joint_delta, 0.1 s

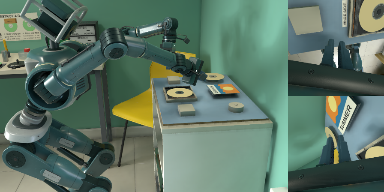R joints 127 13 -145 78 15 9 -149, 673 -28 104, 64 57 -51, -38 -34 -86, 10. L joints 104 29 -84 69 -71 101 -152, 535 140 109, -7 -21 -98, -28 -93 22, 10. Torso joints 165. Base. Camera 371 -1278 537, 2 93 -38, 100 -4 -4

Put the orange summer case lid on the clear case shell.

R509456480466270533792500 T499 B500500500
